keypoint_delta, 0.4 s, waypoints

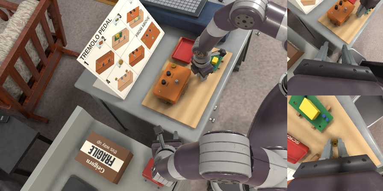R 62 1038 584, 0 100 0, 47 0 -88, 20. L -88 901 271, -1 73 68, 100 1 1, 44. Base. Camera 1827, -18 88 44, 98 19 0

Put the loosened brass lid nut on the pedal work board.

R501504499509499483490499519 L501500499499500500499500499 B501500500
